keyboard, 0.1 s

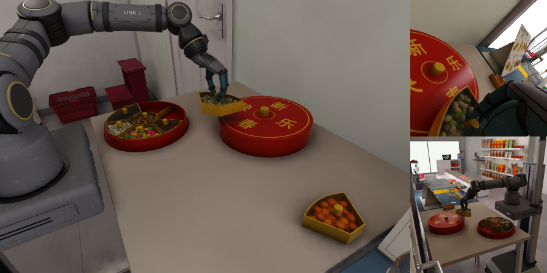R 20 277 640, 4 100 -2, 72 -5 -69, 7, tips 12 29 104, 17 50 105, 3 48 105. Base. Camera 1254, -3 54 84, 100 5 0

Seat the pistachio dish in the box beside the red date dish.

> a24 w15 e6 x7
